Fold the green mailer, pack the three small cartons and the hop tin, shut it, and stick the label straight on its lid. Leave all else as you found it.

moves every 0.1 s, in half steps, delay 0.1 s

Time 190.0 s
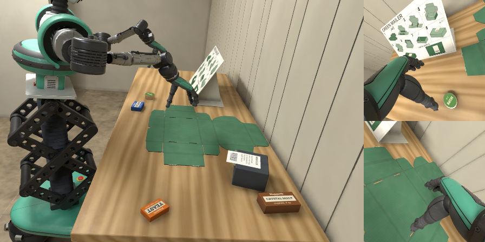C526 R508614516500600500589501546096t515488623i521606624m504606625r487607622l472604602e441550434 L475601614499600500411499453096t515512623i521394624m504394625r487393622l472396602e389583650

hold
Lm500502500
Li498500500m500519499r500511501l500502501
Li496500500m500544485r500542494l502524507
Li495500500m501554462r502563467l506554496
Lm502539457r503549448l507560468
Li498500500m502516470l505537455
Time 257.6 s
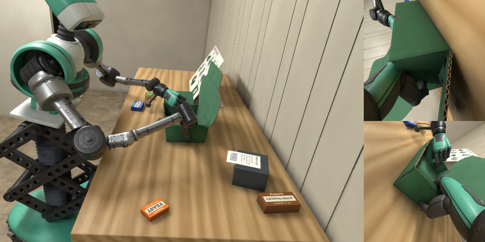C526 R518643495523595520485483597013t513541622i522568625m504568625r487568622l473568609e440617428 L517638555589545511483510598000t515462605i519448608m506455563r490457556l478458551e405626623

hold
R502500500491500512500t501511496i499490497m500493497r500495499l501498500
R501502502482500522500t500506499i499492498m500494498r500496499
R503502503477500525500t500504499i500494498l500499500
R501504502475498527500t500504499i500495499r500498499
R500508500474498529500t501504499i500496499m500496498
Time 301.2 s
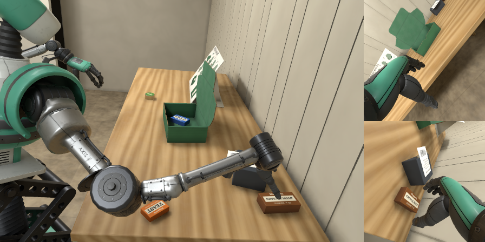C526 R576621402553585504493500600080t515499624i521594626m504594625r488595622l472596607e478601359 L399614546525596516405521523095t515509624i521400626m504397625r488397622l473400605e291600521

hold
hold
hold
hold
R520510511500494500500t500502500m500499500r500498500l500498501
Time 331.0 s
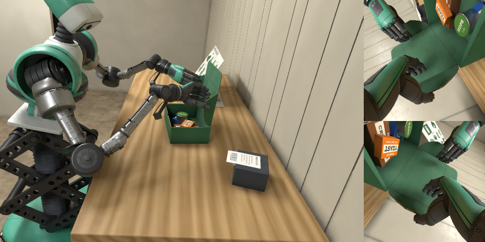C526 R534604497595531502498500600065t515506625i521585625m504585625r488586622l473587609e441625417 L523604558591531528471500596061t514490625i521414625m504414625r488413621l472410609e411622610

R500500500t500501500 L500500500500500500500
R500498500t500503500l500501500 L500498500t501498500
Rt500505500
R500498502500502500500t500506500 Lt501499500
R500498502t499506500 L499498498t501499500
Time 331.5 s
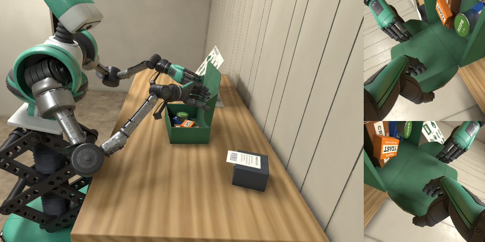C526 R533604497595531502498500600068t516503624i521586625m504586625r488586622l473588609e441625417 L523604558591531528471500596060t515490625i521414625m504414625r488413621l472410609e411621610

Rt499506500 Lt500499500
Rt499506500 Lt500499500
Rt499506500 Lt500499500
Rt498505500m500499500l500499500 Lr500501500
R500498502t499502500i500495500m500495500r500495500l500494500 L499498496500498498500t499500500i500505500m500505500r500505500l500504500
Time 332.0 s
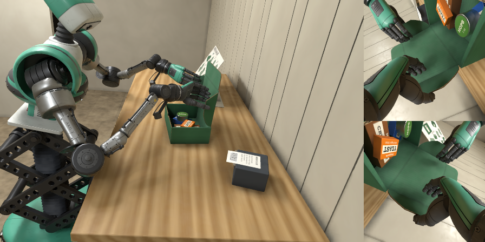C526 R534603498595531501499500600064t516507624i521586625m504586625r488586622l473588609e441625417 L523604558591531528471500596062t516492625i521414625m504414625r488413621l472410609e411621610

R499498504500502498500t499500500 L499500487500496498500
R499498506500504498500i500495500m500495500r500495500l499495500 L498500483501492496500t499500500i500505500m500505500r500505500l500504500
R499500506499506498500i500495500m500495500r500495500l499495500 L499498481501492496500t500499500i500505500m500505500r500505500l500504500
R499500504499504496500i500495500m500495500r500495500l500495500 L499500481500492498500t500499500i500505500m500505500r500505500l500505500
R499500506501504496500i500495500m500495500r500495500l500495500 L498500483500492498500t500499500i500505500m500505500r500505500l500504500
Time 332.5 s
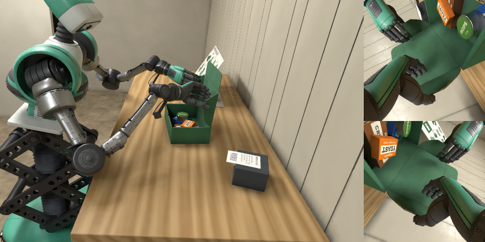C526 R534603498596529499501500600059t515505624i521579626m504579626r488580622l472580609e441626419 L523604556590529532467500594060t515496624i521420625m504421625r488420621l472416609e412624607

R497498505500500498500i500495500m500495500r500495500l500495500 L498500485500496498500i500505500m500505500r500505500l500504500
R495500505498494500500i500495500m500495500r500495500l500495500 L496500491500504498500t500498500i500505500m500505500r499505500l500504500
R493500502498490500500i500494500m500495500r500494500l500495500 L495500495500510498500i500505500m500505500r499504500l500504500
R493500502500488500500i500494500m500495500r500494500l500495500 L493500496500512500500i500505500m500505500r500504500l500504500
R493498502500486500500i500494500m500495500r500494500l500495500 L493500494500512500500i500505500m500505500r500505500l500504500
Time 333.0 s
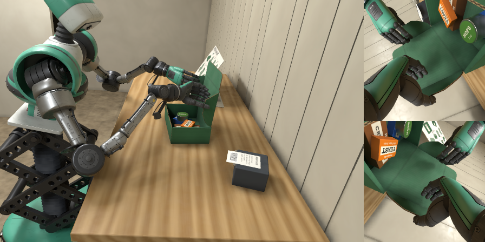C526 R533603499596528501499500600052t515504624i521571626m504571626r488571622l472572609e441626418 L522603553591527532467500594055t515498624i521429625m504429625r487428621l473423609e412626605

R493498502500486500500i500494500m500495500r500494500l500495500 L495498495500514500500i500505500m500505500l500505500
R495500503500490500500i500494500m500494500r500494500l500495500 L497498497500512500500i500505500m500505500r500504500l500505500
R498500501500492500500i500494500m500494500r500494500l500495500 L498500500500508500500i500506500m500505500r500504500l500505500
R500498500500494500500i500494500m500494500r500494500l500495500 L500500500500506500500i500506500m500505500r500504500l500505500
R500500500500494500500i500494500m500494500r500494500l500495500 L500500498500506500500i500506500m500505500r500504500l500505500
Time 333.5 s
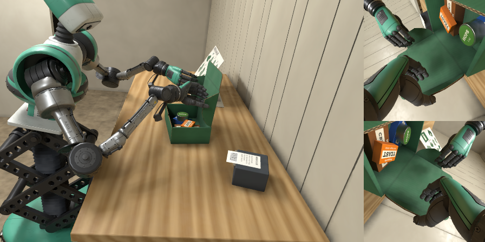C526 R531603500595527512487500599042t515504624i521560626m504561626r488560622l472563609e441622413 L521603551594527522477500597045t514498624i521438626m504438625r487435621l473431609e410622610

R500500500500494500500i500494500m500494500r500494500l500495500 L500500498500506500500i500506500m500505500r500504500l500505500
R500500500500494500500i500494500m500494500r500494500l500495500 L500500500500506500500i500506500m500505500r500504500l500505500
R500500500500494500500i500494499m500494499r500495499l500495500 Li500506500m500506500r500505500l500505500
R500500500500494500500t500510500i500498499m500500499r500495499l500493500 L500500500500506500500i500505500m500506500r500505500l500505500
R500500500500494500500t501516500i500497498m500500499l500495500 L500500500500506500500t501494500i500502499m500500499r500506500l500507500
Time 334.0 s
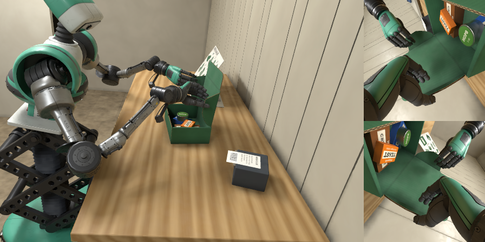C526 R531603500595527517483500598033t515505624i521552626m504553626r488552622l472556609e441620411 L521603551595527518482500598037t514497624i521446626m504445626r487441621l473439609e410620612

Rt501521499i500495498m500499499 L500500500500506502500t501489500i500503498m500500499r500509500l500509500
R500500502500496500500t501519498i500494497m500497498 Lt501483500i500506497m500501499
Rt501519497i499495498m500496499l500499500 L500500500500502500500t501480499i500504497m500503499
Rt501515497i499492498m500492499r500498500l500498500 Lt501484499i500501498
Lt501481497i499504498m501510499r500502500l500502500
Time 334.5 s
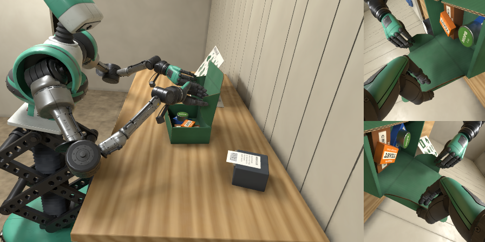C526 R531603500594527520479500598007t515526623i520545622m504550623r488549621l472551609e441619409 L521604551595528514486500599016t515484624i520458622m504448624r487451622l473449609e410618614

Rt501510498i500494498m501494499 Lt501484497
Rt501512497 Lm500507499
Rt501513497 Lt501489498
R500500502 L500500498i501505498
R484508506 L489508485t501489497
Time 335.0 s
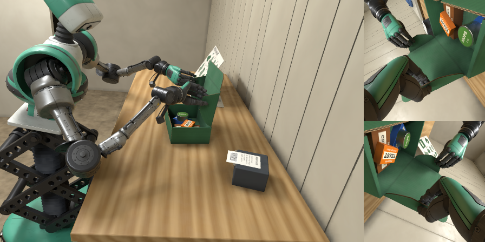C526 R531603500594527520479500598000t515529623i521543623m505544623r488547621l472549609e441619409 L521604551595528514486500599000t515473623i519459622m504458624r487453622l473451609e410618614

R467518510t501513497 L474518471t501489497
R455528505i498494497 L462528472t501488497
R453536499500498502500 L457534481
R456544495 L458542487t502487497
R462550495 L461550492
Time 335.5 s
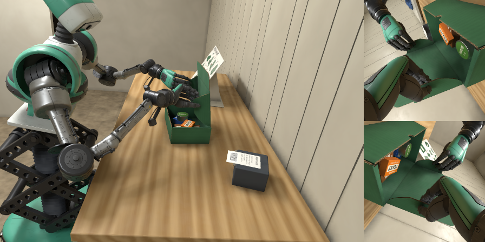C526 R523608501594527521478500598000t514530623i519544623m505544623r488547621l472549609e435621407 L513608546595527514485500599000t515473623i523458623m504458623r487453622l473451609e405622613

R469556490t504512497i500491496e454514487 L468556496
R476558490e456512487 L473556500t503488497i496507496
R483550492 L481548501
R491540494 L487538501
R497524495 L496524501t503489498
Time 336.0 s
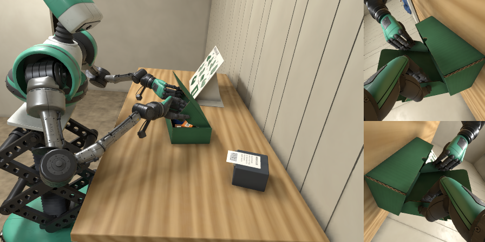C526 R514620499594527521478500598000t514530623i518544623m505543623r488547621l472549609e424624402 L505621546595527514486500599000t515472623i521457623m504458623r487453622l473451609e393625613

R500512498
Lt503490498i498509496
hold
Lt502492498i498507496
Rm500499500 L500500500t501497500i498503499
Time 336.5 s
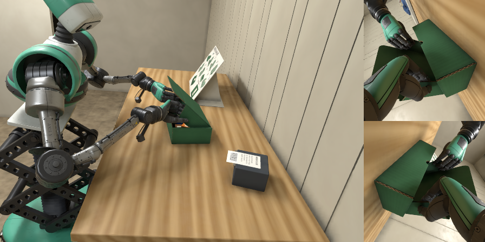C526 R514623498594527521478500598000t514530623i518544623m505543623r488547621l472549609e423624402 L504623546595527514486500599000t516472623i522457623m504458623r487453622l473451609e391625613

L498500500t499500500i500499500
Lt500501500i501498500m500498500r500498500l500498500
L498502500t500501499i501497500m500497500r500497500l500497500
L498500500t500501499i501497500m500496500r500497500l500497500
L494500499t500503500i501493501m499493501r500494500l500495500
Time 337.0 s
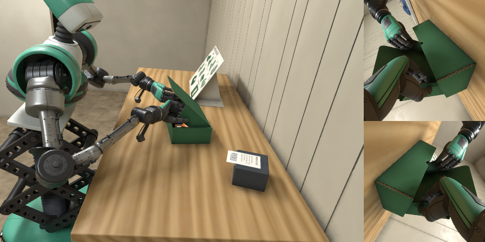C526 R514623498594527521478500598000t514530623i518544623m505544624r488547621l472549609e423624402 L504624546595528514486500599004t515475624i521455623m504457623r487451621l473449609e391625613

L480496497500508500500t500508500i500485502m499484502r500488500l499486500e487484517
L464494497500518500500t500514500i501475502m500475502r500479500l499478500e481454543
L456492495500526500500t500519499i500474501m500474501r500477500l500478500e481426559
L457492498500526500500t500521499i499479501m501477501r500477500l499480500
L470488521501518504500t500516500i499480500m500480500r501485501l500481498
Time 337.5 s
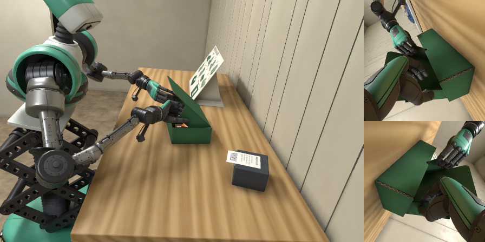C526 R514623498594528521478500598000t515530623i518544623m505544624r488547621l472549609e423624402 L496622544596527500499500600053t516495624i522426625m504426625r487426622l472423610e387612624

L484486550500510508500t501511500i499481500m500482500r500482500l500483496
L492484564501506511500t500507500i500481500m500482500r500482500l501485495
Rt504512497i501491496 L497486561501504511500t499505500i500485499m500483500r500484499l500488494
L499488553500502508500l500492496
Ri500492497 L497490545499500506500t500501500i500497499r500493500l500496498
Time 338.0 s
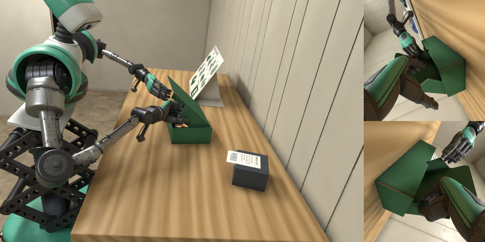C526 R514623498594527521478500598000t515530623i520544623m505544624r488547621l472549609e423624402 L492619555594534493507499600096t515512623i521398625m504399626r487400622l472400604e384587633

Ri497497498 L496490540500502506500l500499500
L496486540500502508500
L499464539495498519500
Ri499495497 L501440539489494534500
L503424530485490546500
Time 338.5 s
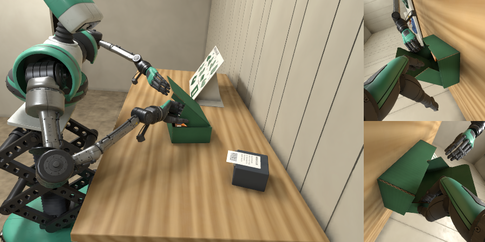C526 R514623498594528521478500598000t515530624i520543623m505544624r488547621l472549609e423624402 L491615566590542492508502600096t515512623i521395625m504394626r487393622l472396602e379576634

Rt504514496 L506420518481484551500
L514420503480478549500
L521420489477474544500
L531428466473470535500
L540440440472466522500
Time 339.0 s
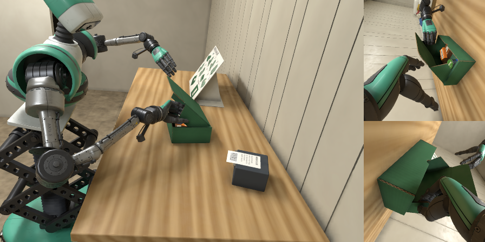C526 R514623499594528521478500598000t516531623i521544623m505544624r488547621l472549609e423624402 L494593569564576494485520597096t515512623i521395625m504394626r487393622l472396602e395587632

L545448425472464514500
L546448421471464509500
L538464415478472507500
L522490404
L511506398
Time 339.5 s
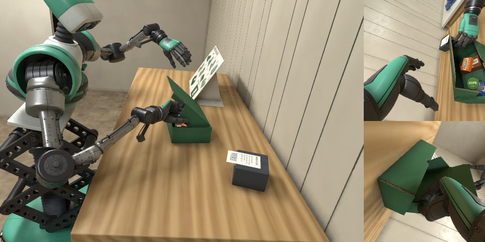C526 R514623498594528521478500598000t516531623i521544623m505545624r488547621l472549609e423624402 L504581549556582494456537582096t515512623i521395625m504394626r487393622l472396602e419592622

Rt504512497i498492497 L509512395499500498500
L506512401
L502516410
Ri501492496 L498518425
L494518441
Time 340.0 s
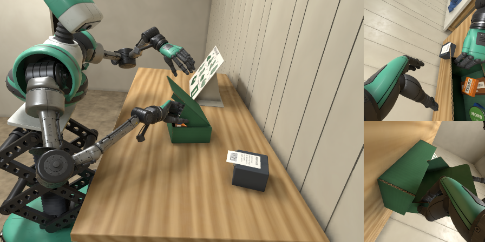C526 R514623498594528521478500598000t515530624i518543623m505544624r488547621l472549609e423624402 L506584525557582494455537581096t515512623i521395625m504394626r487393622l472396602e433595611

L495514464
hold
L499502498
hold
hold
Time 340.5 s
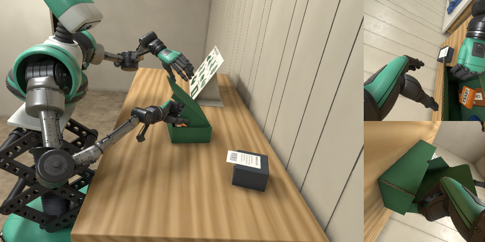C526 R514623498594528521478500598000t515529624i518542622m505544624r488547621l472549609e423624402 L505587516557582493456538581096t515512623i521395625m504394626r487393622l472396602e437596606

Rt502506499i501497499m500499500
R500500500t500499500i500501500m500501500
R498500500r500501500l500501500
R496500499t500499500i499502501m500502500r500502500l500502500
Rt501499500i499503501m500503500r500503500l500503500
R496500499t501498499i499506501m500505500r500505500l500505500
R484498496500494500500t500492500i499518502m500516501r500512500l500512500 L498500501
R469494492500484500500t500488500i499530500m500520501r500516501l499519500 L495502505
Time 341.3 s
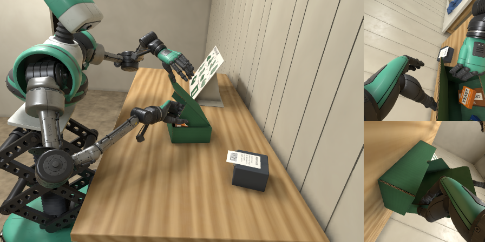C526 R513624498594528521478500598005t515526624i518544623m505548624r488550621l472552609e422624401 L505587516557582493456538581096t515512623i521395625m504394626r487393622l472396602e436596606

R457492491500476500500t500485500i500527500m500522501r500518501l500518501 L494504507
R453490490500472500500t500484500i502518500m500519500r500518501l500520500 L492506506
R471488474500478502500t500483500i502519501m500518500r500520500l500520499e510388445 L493506504
R502486451496490507500t500486501i503519501m500519500r500522499l500517498e497410460 L496504501
R519482441496496509500t500486500i502520501m499519500r500519499l501514496 L496504499
